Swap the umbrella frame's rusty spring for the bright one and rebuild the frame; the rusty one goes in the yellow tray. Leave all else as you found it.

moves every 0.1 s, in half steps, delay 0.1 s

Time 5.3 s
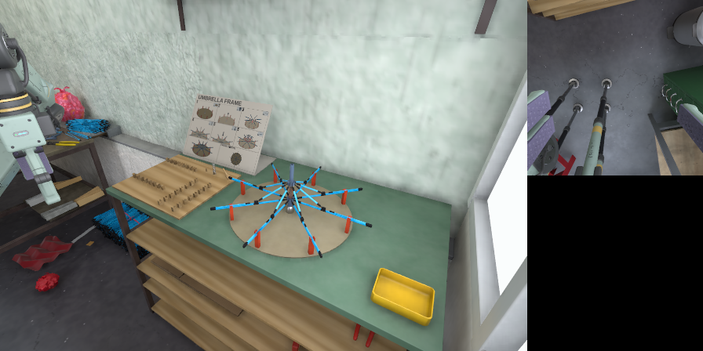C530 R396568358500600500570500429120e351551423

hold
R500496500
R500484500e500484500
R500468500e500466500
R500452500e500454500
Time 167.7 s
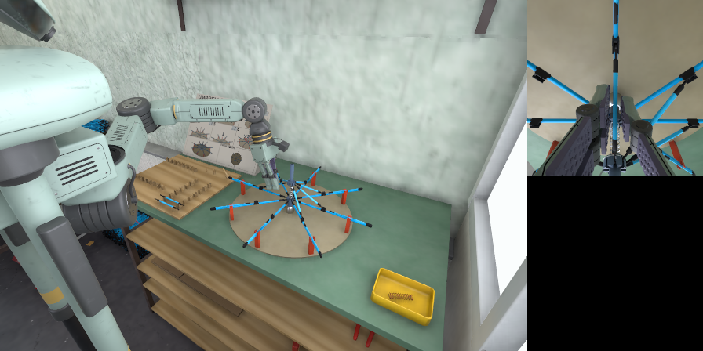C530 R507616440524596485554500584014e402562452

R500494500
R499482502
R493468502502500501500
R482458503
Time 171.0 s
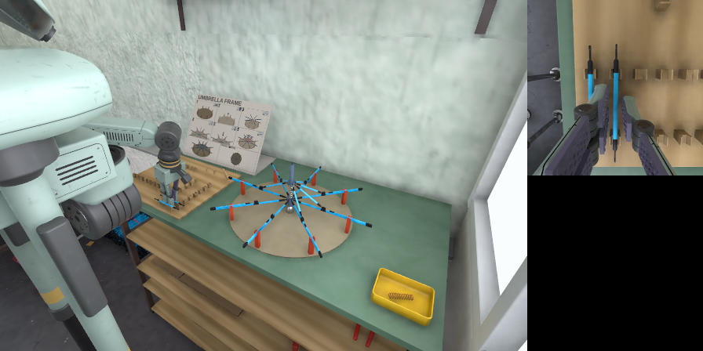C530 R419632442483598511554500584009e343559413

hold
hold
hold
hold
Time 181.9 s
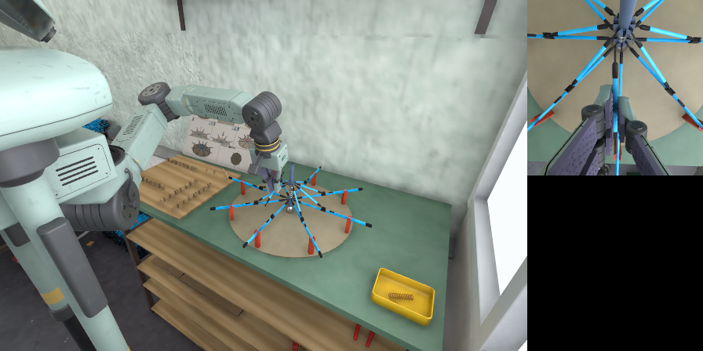C530 R507604414514596523585501447003e423551449

R517518520
R507510514
hold
hold
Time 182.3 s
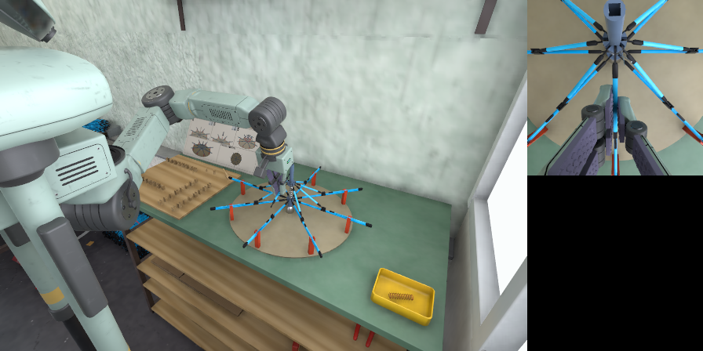C530 R511607417515596523583500445003e424554450

hold
R502510501
R503520503500498500500
R505528504
R505528504
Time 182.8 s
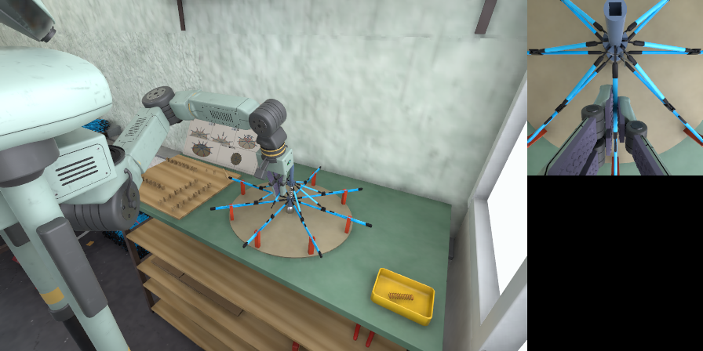C530 R511609417515596523584500446003e425555450

R502524504
R500520503
R502518501
R502516501
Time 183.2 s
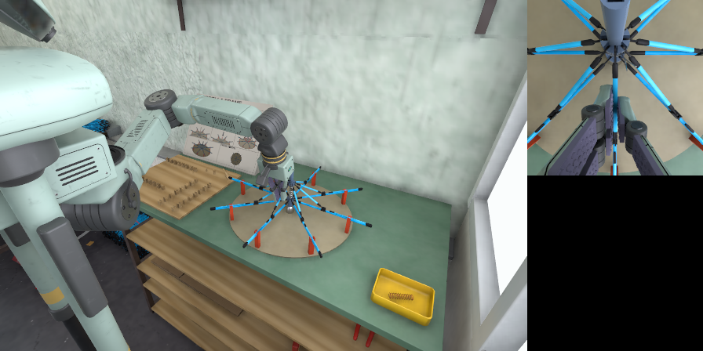C530 R512614418515596523584500446003e425557451

R502512501
R500508500
hold
hold
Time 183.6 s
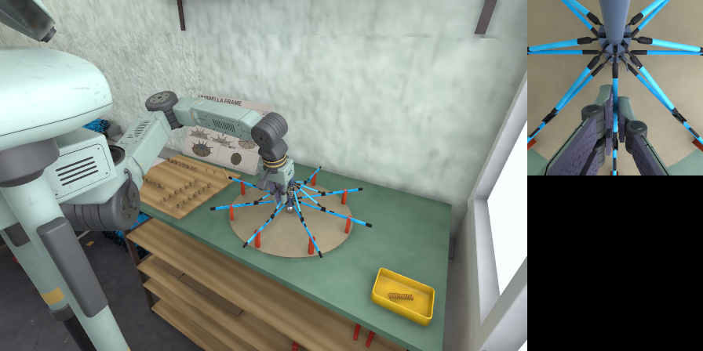C530 R512616418515596523584500446003e425558451

hold
R500500500500500500510
R500500500500500500508
hold
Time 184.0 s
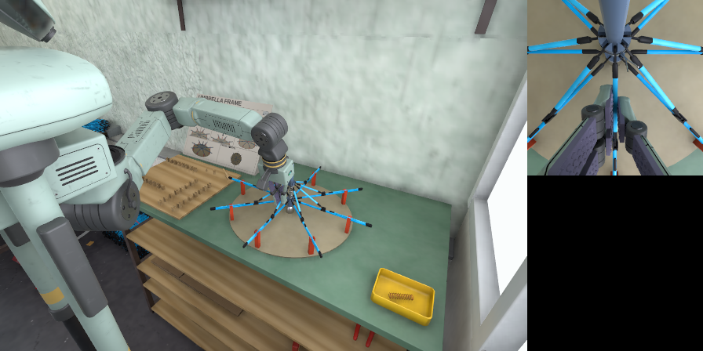C530 R512616418515596523584500446005e425558451

hold
hold
hold
R500494500
R498482499
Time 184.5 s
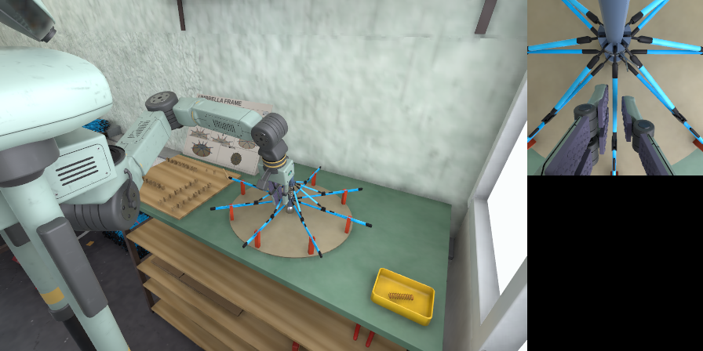C530 R512616418515596523584500446014e425558451

R498460499500500500540
R500434494499498502540
R500410484495490503540
R505394470486480507540
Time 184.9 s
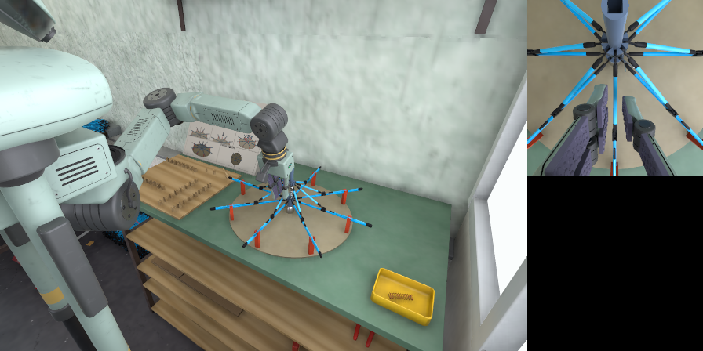C530 R512608418515596523584500446018e425554450

R510394458481470510540
R512406450477464512540
R512428450475464510540
R512446455478468507539
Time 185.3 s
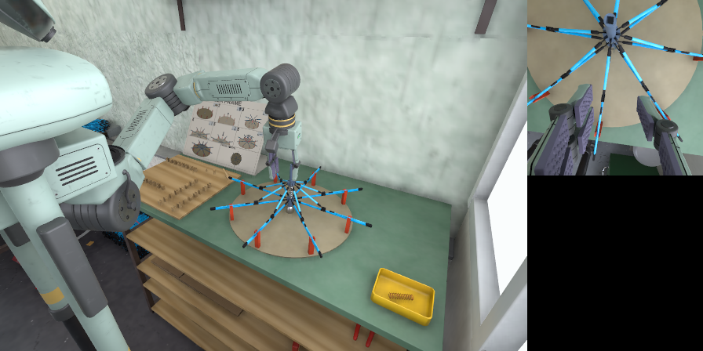C530 R513586409504599511594500466055e434543444

R510468467483474504500
R507492480489484504500
R504504490493492502500
hold
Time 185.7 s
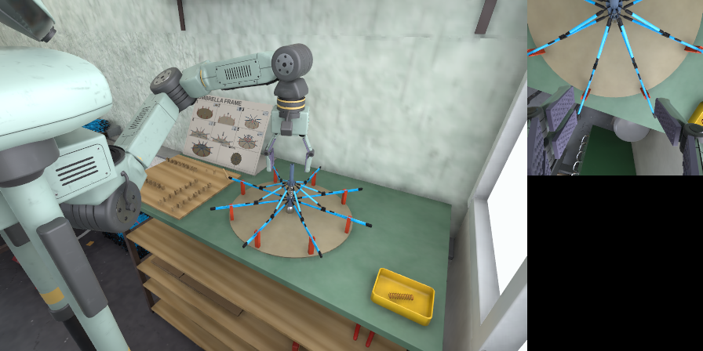C530 R515580402500600501598500481090e437541442

hold
hold
hold
hold
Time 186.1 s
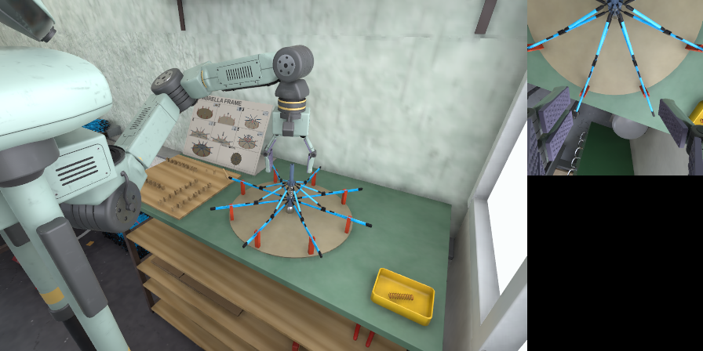C530 R515581402500600500598500482090e437541442

hold
hold
hold
hold
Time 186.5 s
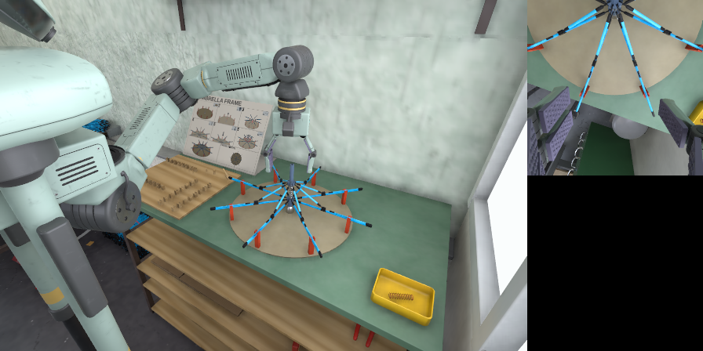C530 R515581402500600500598500482090e437541442

done
